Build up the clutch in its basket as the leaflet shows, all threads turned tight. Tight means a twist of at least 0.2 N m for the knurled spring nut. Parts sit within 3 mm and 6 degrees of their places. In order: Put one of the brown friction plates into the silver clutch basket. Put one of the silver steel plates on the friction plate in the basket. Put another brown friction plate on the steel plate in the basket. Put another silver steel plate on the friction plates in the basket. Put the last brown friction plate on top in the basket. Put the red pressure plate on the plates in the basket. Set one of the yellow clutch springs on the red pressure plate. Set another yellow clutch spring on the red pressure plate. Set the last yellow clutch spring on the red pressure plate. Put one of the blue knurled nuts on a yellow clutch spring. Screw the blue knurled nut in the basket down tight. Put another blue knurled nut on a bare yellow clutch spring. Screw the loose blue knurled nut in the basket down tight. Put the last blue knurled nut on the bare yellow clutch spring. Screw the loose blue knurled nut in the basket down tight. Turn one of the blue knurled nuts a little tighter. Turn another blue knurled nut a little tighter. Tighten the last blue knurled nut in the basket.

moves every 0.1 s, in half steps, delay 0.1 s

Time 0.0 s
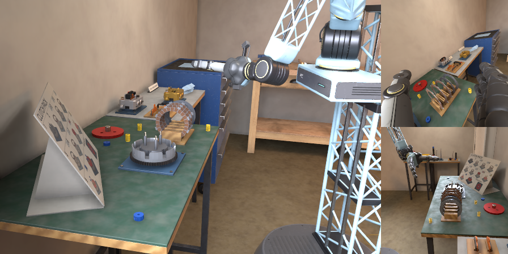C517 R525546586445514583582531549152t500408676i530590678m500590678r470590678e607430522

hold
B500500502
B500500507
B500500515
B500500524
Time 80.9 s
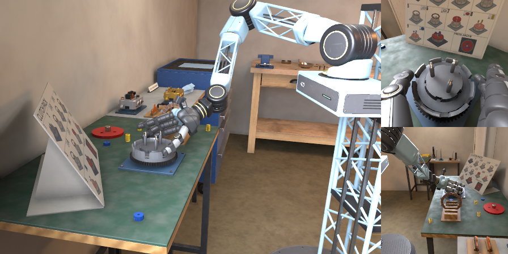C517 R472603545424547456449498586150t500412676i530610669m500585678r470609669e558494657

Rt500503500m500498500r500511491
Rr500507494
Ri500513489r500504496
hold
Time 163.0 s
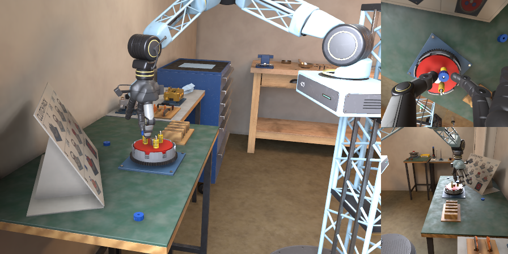C517 R462592545500600500448500585029t500472676i530625657m500525678r470624657e533471622

R499500499501412499500
R499500499500412500500
R500502500499412499500
R501500501500414497500
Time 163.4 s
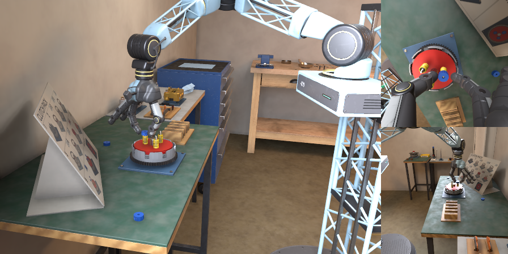C517 R462592545500600500407500537029t500472676i530625657m500525678r470624657e533476625

R500500497501414499500
R500500497500412500500
R501500499500412500500
R500500500500412500500e501526514
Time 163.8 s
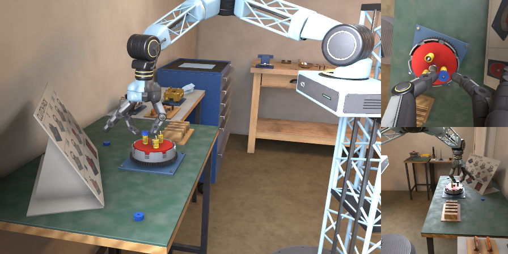C517 R462592545500600500403500475029t500472676i530625657m500525678r470624657e533481628

R500500500500434500500
R500500500500468500500
hold
hold
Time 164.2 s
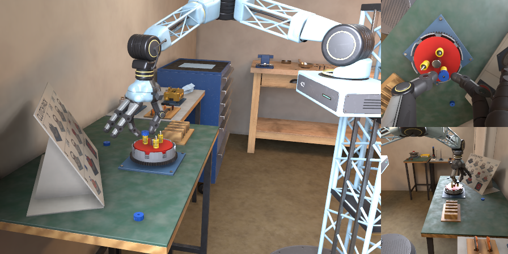C517 R462592545500600500420500441029t500472676i530625657m500525678r470624657e533484629

R500500500500514500500t500501500m500498500
R500500500500528500500t500504500m500495500
R500500500500552500500
R500500500500574500500t500499500m500499500
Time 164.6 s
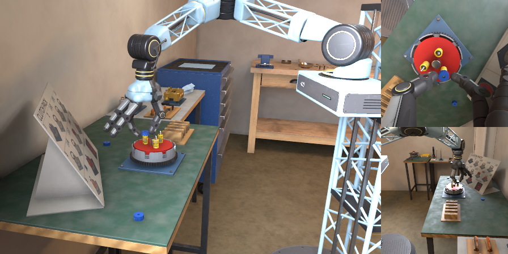C517 R462592545500600500412500452025t500474676i530625657m500522678r470624657e533482628

R500500500500586500500t500502499i500498501m500497498r500499501
R500500500500588500500t500505498i500494505m500492497r500493506
R500498500499588501500t500508498i500493506m500488496e501480490
R501498501499588501500t500508498i500492506m500490497r500492506
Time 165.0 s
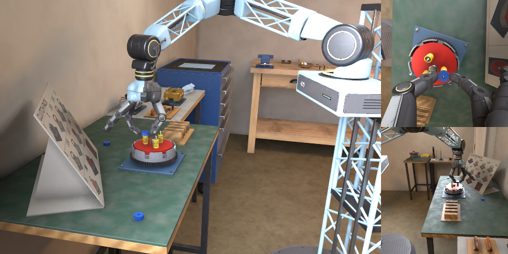C517 R462592545500600500401500511022t500474675i530621660m500519677r470621660e532478626

R501498501500588500500t500509498i500492506m500490497r500492506
R500498500500588500500i500492506r500492506
R500500500500588500500i500492505m500489496r500492505
R500498500500588503500i500492505m500488496r500492505
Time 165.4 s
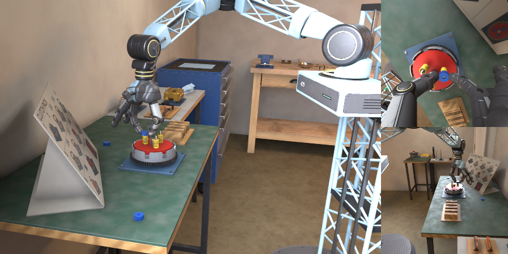C517 R462592545500600500427500568020t500476676i530612667m500519677r470612667e533472622

R501500501501588501500i500492505r500492505
R500498500500588500500i500492505r500492505
R500500500500588500500i500492504r500492504
R500498500499588501500
